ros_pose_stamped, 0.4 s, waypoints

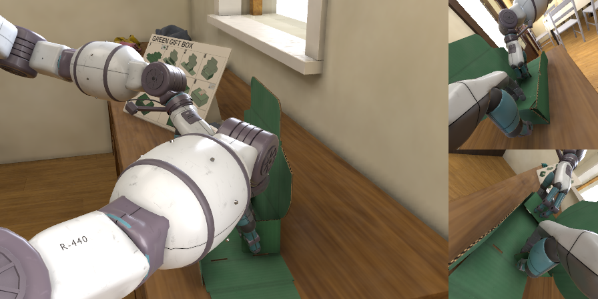R 689 -120 30, 28 -11 -96, 9 99 -9, 0, tips 22 46 153, 28 65 155, 7 60 151. L 654 91 64, 15 -15 -98, -33 93 -19, 62, tips 21 -21 153, 30 -96 154, 6 -111 154. Base. Camera 407 -845 535, 28 88 -38, 95 -30 -1
right_pose: {position: {x: 0.6892, y: -0.1205, z: 0.0298}, orientation: {x: 0.037, y: 0.988, z: -0.049, w: 0.141}}
right_gripper: {position: 0.0000}
right_thumb: {thumb_x: 0.0221, thumb_y: 0.0460, thumb_z: 0.1527}
right_index: {index_x: 0.0279, index_y: 0.0652, index_z: 0.1547}
right_middle: {middle_x: 0.0071, middle_y: 0.0601, middle_z: 0.1505}
left_pose: {position: {x: 0.6544, y: 0.0906, z: 0.0640}, orientation: {x: -0.172, y: 0.979, z: -0.086, w: 0.062}}
left_gripper: {position: 0.0620}
left_thumb: {thumb_x: 0.0214, thumb_y: -0.0207, thumb_z: 0.1532}
left_index: {index_x: 0.0303, index_y: -0.0957, index_z: 0.1544}
left_middle: {middle_x: 0.0063, middle_y: -0.1106, middle_z: 0.1545}
base: {forward: 0.0000, left: 0.0000, turn_left: 0.000}

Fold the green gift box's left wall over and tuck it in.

right_pose: {position: {x: 0.6890, y: -0.1198, z: 0.0253}, orientation: {x: 0.035, y: 0.988, z: -0.049, w: 0.139}}
right_gripper: {position: 0.0002}
right_thumb: {thumb_x: 0.0191, thumb_y: 0.0760, thumb_z: 0.1397}
right_index: {index_x: 0.0288, index_y: 0.0485, index_z: 0.1473}
right_middle: {middle_x: 0.0071, middle_y: 0.0551, middle_z: 0.1481}
left_pose: {position: {x: 0.6705, y: 0.0902, z: 0.0633}, orientation: {x: -0.034, y: 0.994, z: -0.079, w: 0.065}}
left_gripper: {position: 0.0549}
left_thumb: {thumb_x: 0.0214, thumb_y: -0.0228, thumb_z: 0.1532}
left_index: {index_x: 0.0302, index_y: -0.0918, index_z: 0.1544}
left_middle: {middle_x: 0.0063, middle_y: -0.1041, middle_z: 0.1544}
base: {forward: 0.0000, left: -0.0002, turn_left: 0.000}
